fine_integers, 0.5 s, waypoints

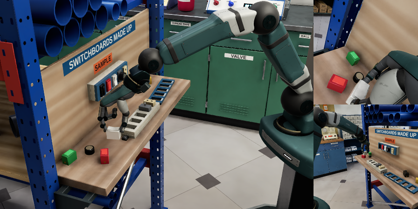R 700 -53 945, 10 21 -97, 91 -41 0, 21, tips 15 21 124, 14 70 125, 6 44 64. Base. Camera 910 936 1551, -30 -83 -47, -94 34 -1
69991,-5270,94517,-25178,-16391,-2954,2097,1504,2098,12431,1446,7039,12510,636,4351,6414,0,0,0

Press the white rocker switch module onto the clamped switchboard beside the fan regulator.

61786,-14600,94473,-26642,-14156,-3136,624,1657,4241,11857,1788,4998,11939,637,4450,6279,2,0,0
